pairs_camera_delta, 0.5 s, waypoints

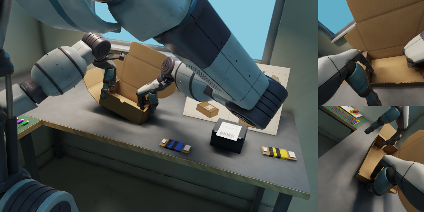R -51 29 1144, 0 89 45, -87 -22 44, 0, tips 21 45 152, 25 69 151, 9 57 76. L -228 -72 1138, -9 92 39, -6 39 -92, 110, tips 18 19 150, 30 -84 155, 6 -139 154. Base. Camera 575, 5 -89 -44

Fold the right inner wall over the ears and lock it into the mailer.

R: position x=-9 y=+8 z=+6 rotation rx=-5.1 ry=+4.2 rz=-9.0 grip=+1 thumb thumb_x=+2 thumb_y=+16 thumb_z=-5 index index_x=+0 index_y=-4 index_z=-1 middle middle_x=+0 middle_y=-1 middle_z=+3 | L: position x=-1 y=+0 z=+1 rotation rx=-0.1 ry=+0.0 rz=+0.0 grip=+1 thumb thumb_x=+0 thumb_y=+0 thumb_z=+0 index index_x=+0 index_y=+0 index_z=+0 middle middle_x=+0 middle_y=+1 middle_z=-1 | base forward=+0 left=+0 turn_left=+0.0
